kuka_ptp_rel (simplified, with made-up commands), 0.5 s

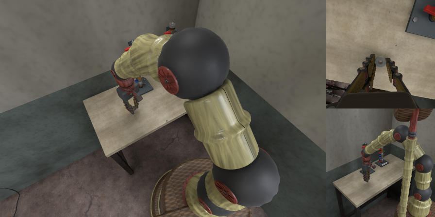R joints -24 6 33 95 1 46 -9, 511 218 785, 0 1 -100, 53 -84 -1, 27. Torso joints 22. Base. Camera 43 177 1498, 51 -13 -85, -25 -97 0

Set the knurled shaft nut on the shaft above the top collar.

PTP_REL {A1 2.74, A2 -1.01, A3 -8.37, A4 -7.08, A5 0.06, A6 16.48, A7 -12.71}
GRIP(17.6)
